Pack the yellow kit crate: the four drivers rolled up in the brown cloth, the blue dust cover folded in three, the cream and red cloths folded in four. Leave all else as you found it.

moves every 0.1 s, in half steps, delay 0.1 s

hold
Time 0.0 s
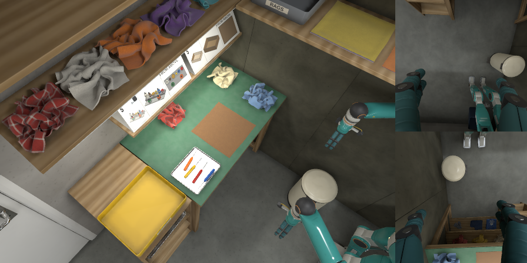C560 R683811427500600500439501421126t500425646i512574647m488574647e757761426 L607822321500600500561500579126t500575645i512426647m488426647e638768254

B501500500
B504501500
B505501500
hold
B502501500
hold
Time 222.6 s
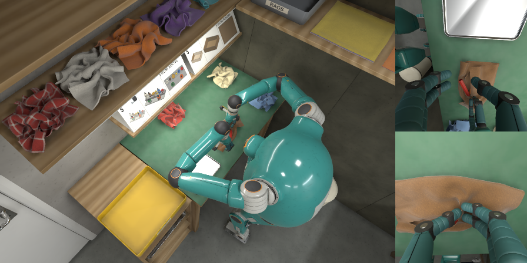C560 R554850465500600500561500579000t500492643i512508644m488508644e619792501 L540833424512598517421500561036t500527645i512474647m488474647e486784358

hold
hold
hold
hold
R500492500
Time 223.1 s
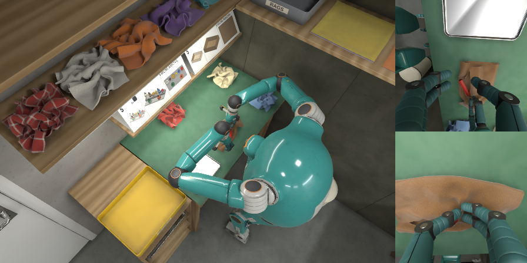C560 R554850465500600500561500579000t500492643i512508644m488508645e619792501 L540833424512598517421500561036t500527645i512474647m488474647e486784358

R497486500498500499500
R493478503495500496500
R489474505495500494500
R487474508495498494500
R484476508494498495500
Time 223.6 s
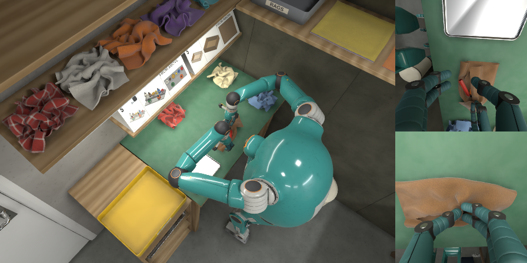C560 R552845466503600497561500579000t500492643i512508644m488508645e617790501 L540833424512598517421500561036t500527645i512474647m488474647e486784358

R483476510492500497500
R482478512492500494500
R479482512492500494500
R478484514491500496500
R477488515491500496500
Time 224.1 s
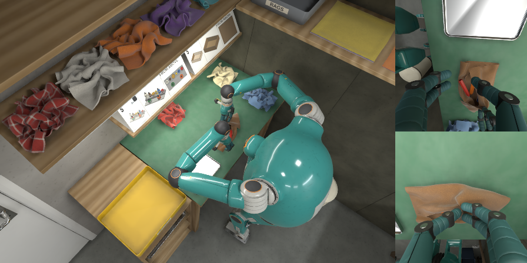C560 R547840469508599490561504579000t500492643i512508644m488508645e613787501 L540833424512598517421500561036t500527645i512474647m488474647e486784358

R476490517494500495500
R476496517492500494500
R474500519489500495500
R474502519489500495500
R474504519492500494500
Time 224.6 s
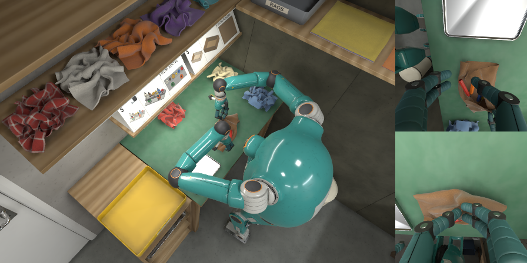C560 R541838474513597480561508579000t500492643i512508644m488508645e607786500 L540833424512598517421500561036t500527645i512474647m488474647e486784358

R476506517492500494500
R477506515492500494500
R481508513495500496500
R486506509497500498500
R494504505
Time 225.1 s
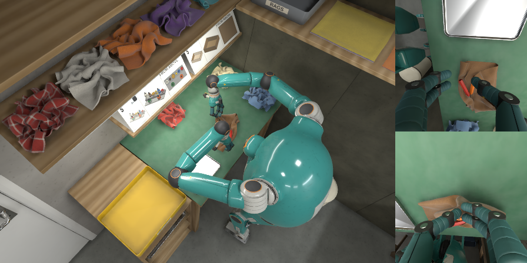C560 R535840477518595474562510578000t500492643i512508644m488508645e599786497 L540833424512598517421500561036t500527645i512474647m488474647e486784358

hold
hold
L501506508499500502500i500501500m500501500
L503514517496500502500
L504520525495500504500t500495499i500504499m500504499
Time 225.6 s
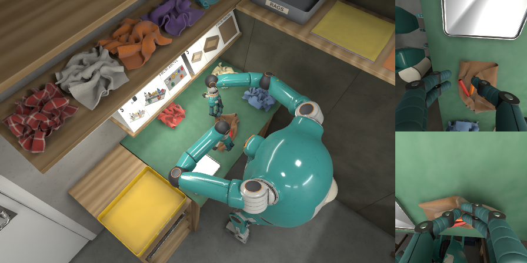C560 R534840478518595473562510578000t500492643i512508644m488508645e598786496 L541834425512598516421500561036t500527645i512475647m488474647e486784359

L505526531494500505500t500497500i500503500m500503500
L504530532494500505500t500496499i500504499m500504499
L503530534494500505500t500491497i500508498m500508498
L503530534494500505500t500498500i500502500m500501500
L502528531494500505500t500494499i500504499m500504499
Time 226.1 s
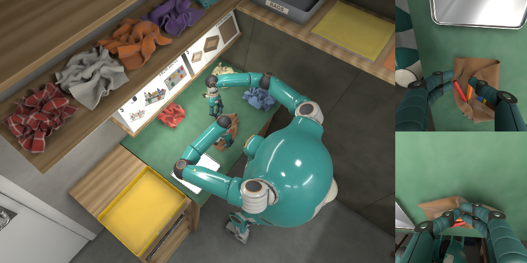C560 R534840478518595473562510578000t500492643i512508644m488508645e598786496 L541841434507599509421500561022t500520644i512481645m488480645e491786368

L501524526494500505500t500504502i500496501m500497501
L502516518
L500508510499500502500m500497501
hold
hold
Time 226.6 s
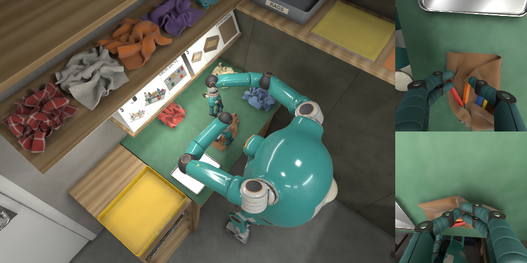C560 R534840478518595473562510578000t500492643i512508644m488508645e598786496 L542846439504600505421500561027t500523645i512478646m488478646e495788375

hold
R495502504 L503498502
R489504509 L507494507499500502500
R483506513502502501500 L514490515
R481510516503502502500 L519488518496500502500
R481512516503500502500 L519486521496500502500
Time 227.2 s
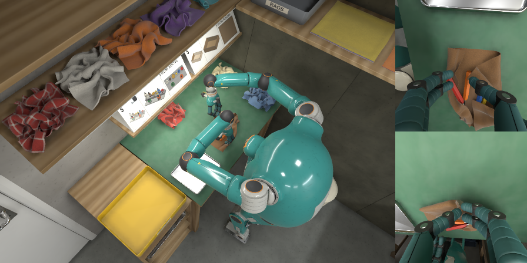C560 R532841480517595474562510578000t500492643i512508644m488508645e596786495 L544845441503600505421500561028t500523645i512478646m488478646e497787378

R479512515504500501500 L518488523
R481512513506500502500 L517492524499500502500
R483514513506500505500 L517492524498500503500
R486516509506500505500 L519492526
R487516511506500502500 L519494526497500500500
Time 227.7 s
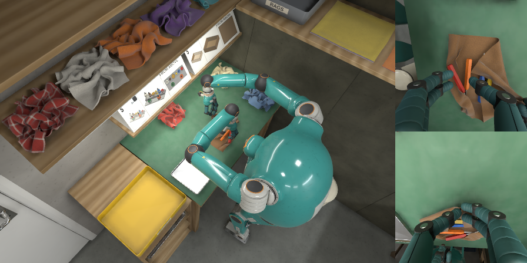C560 R527845484515596478562508578000t500493642i512507644m488507644e592786493 L548842447501600502421500561028t500523645i512478646m488478646e503784386

R486516509506500502500t500508497 L516496526497500500500
R489516509505500504500m500492497 L514496525499500502500
R491514506503500502500 L512496521499500502500
R495510504503500502500t500508496i500496499 L508498516
Rt500509496 L504500508
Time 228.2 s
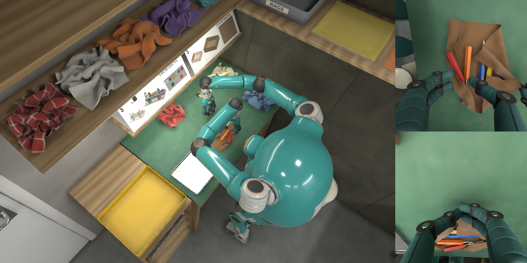C560 R524849486513597482562506578000t500495642i512504643m488508645e590786491 L552841454500600500421500561028t500523645i512478646m488478646e509782392

R499502502m500491497
hold
Ri500495498m500490496
Rt500509496
hold
Rm500489496
Ri500494498
hold
Rt500510495
Rm500489495
Ri500494497
L501500498500496500500
